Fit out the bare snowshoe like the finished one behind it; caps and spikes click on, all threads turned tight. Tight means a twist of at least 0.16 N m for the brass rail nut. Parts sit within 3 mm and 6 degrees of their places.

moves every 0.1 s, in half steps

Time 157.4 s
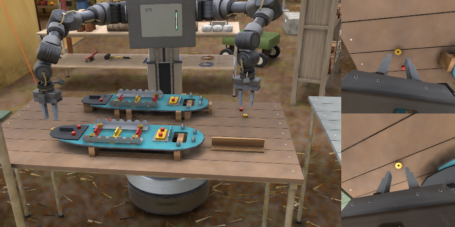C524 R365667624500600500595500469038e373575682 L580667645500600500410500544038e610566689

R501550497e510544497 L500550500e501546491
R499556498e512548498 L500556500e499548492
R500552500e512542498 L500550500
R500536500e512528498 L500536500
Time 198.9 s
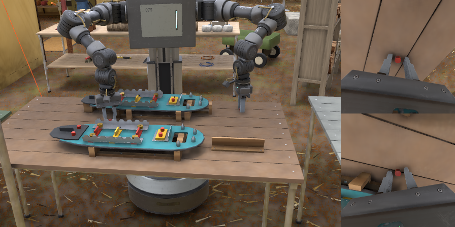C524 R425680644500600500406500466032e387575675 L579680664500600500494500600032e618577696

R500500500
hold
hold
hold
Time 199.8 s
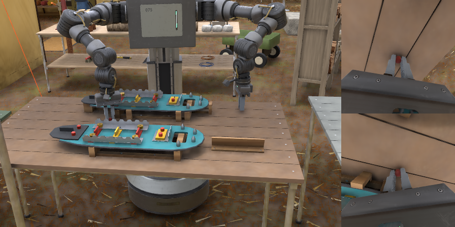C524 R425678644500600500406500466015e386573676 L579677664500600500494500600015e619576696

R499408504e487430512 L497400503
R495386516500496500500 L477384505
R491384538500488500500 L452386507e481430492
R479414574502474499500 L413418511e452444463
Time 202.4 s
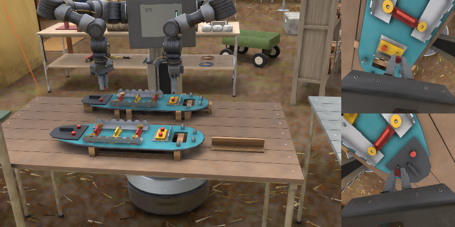C524 R413657689500600500436500423015e361557693 L499656674500600500494500600015e554560669

R499536503 L499530498
R498536501 L500530500
R498532501 L500526500
R500524500e497532497 L500520500
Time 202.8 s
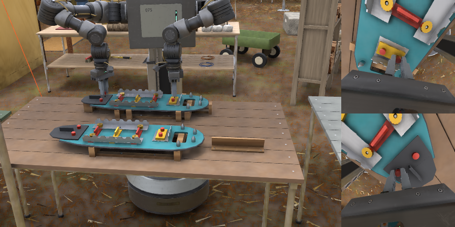C524 R413664689500600500436500423015e362563691 L499662673501600500494500600015e553565669

R501516502e494530500 L500516500
R500510500e494522502 L500510500
R500504500500500500510e500510500 L500504500500500500510
R500502500500500500509e500504500 L501502502500500500509
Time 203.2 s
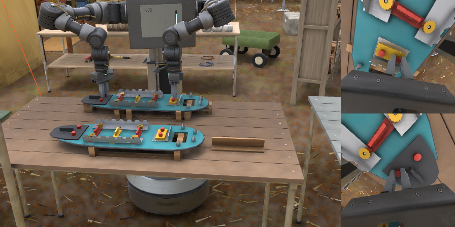C524 R413666689500600500436500423015e361567691 L499664673500600500494500600015e552566669

Re502502499 L500502500
R500500500
R500496500 L500496500
R502486499 L501486502
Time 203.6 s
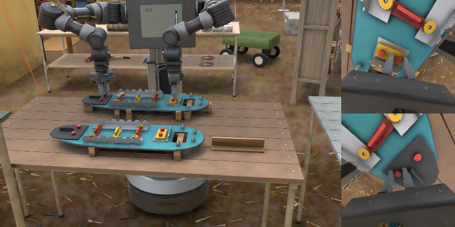C524 R413666689500600500436500423024e360567692 L499664673501600500494500600024e552567669

R502478499 L501476502
R502476499 L500476500
R501482502500500500476 L500482500500500500476
R501490502 L500490500
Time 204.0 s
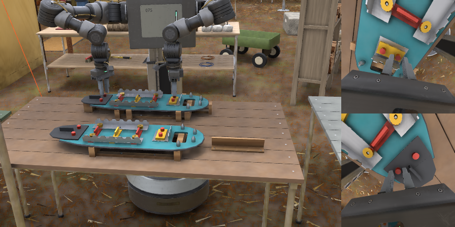C524 R414662689500600500436500423024e360564692 L499660673500600500494500600024e553563669

R500496500
hold
hold
hold
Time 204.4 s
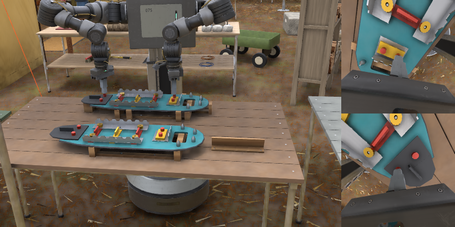C524 R414662689500600500436500423000e360564692 L499660673501600500494500600000e553563669

hold
R500508500 L500508500
R500516500 L500516500
R500518500 L500518500
R500516500 L500516500
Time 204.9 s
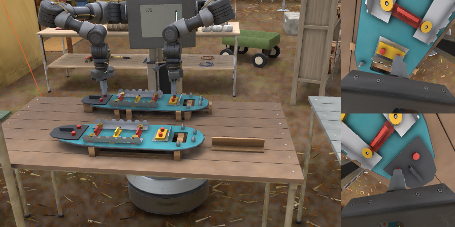C524 R414663689500600500436500423000e360565692 L499661673501600500494500600000e553564669

R500520500 L500522500
R500524500 L500526500
R500528500 L500530500
R500530500 L500530500
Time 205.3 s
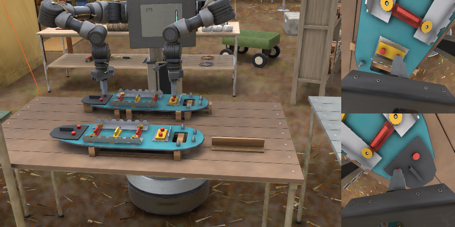C524 R414663689500600499436499423000e360565692 L499661673500600499494501600000e553565669

hold
R500528500
R500520500 L500520500
R500506500 L500508500
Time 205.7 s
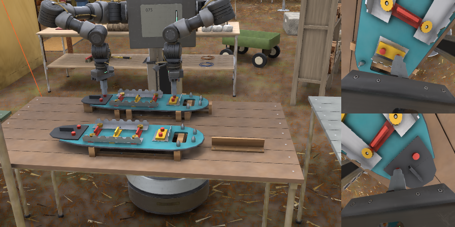C524 R414663689500600499436499423000e361565692 L499661673500600499494501600000e553565669

R500476500 L500480500e505474503
R500442500502500499540 L500448500502500499540
R501406502500500500540e495422523 L500412500500500500540
R502396506500500500540e493416530 L502402506500500500540
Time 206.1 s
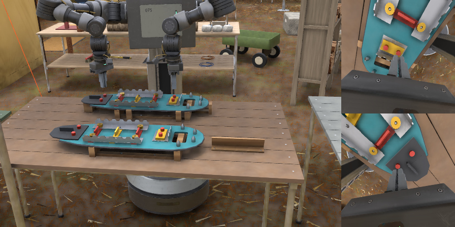C524 R413651688500600500436500423010e360557694 L499650673501600500494500600012e554557670

R501406504500500500540e493426532 L501410504500500500540
R500424500500500500540 L500428500500500500540
R499450496500500500538 L499452496500500500536
R499470498 L499472498
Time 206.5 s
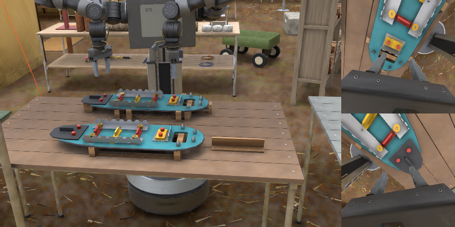C524 R413637689500600500436500423068e358545700 L499637673500600500494500600069e556546673

R500486500 L500488500
hold
hold
hold
hold
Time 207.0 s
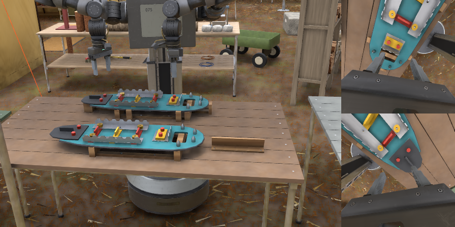C524 R413636689500600500436500423070e358544701 L499636673500600500494500600069e556544674

hold
hold
hold
hold
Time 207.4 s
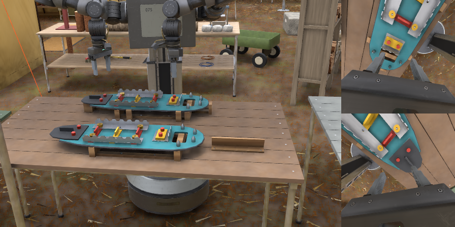C524 R413636689500600500436500423070e358544701 L499636673500600500494500600069e556544674

hold
hold
hold
hold
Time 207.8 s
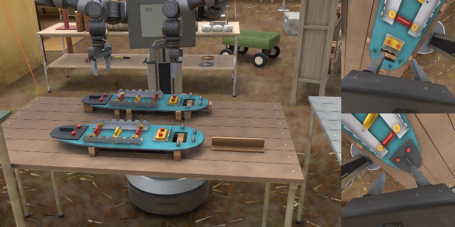C524 R413636689500600500436500423070e358544701 L499636673500600500494500600069e556545674

done
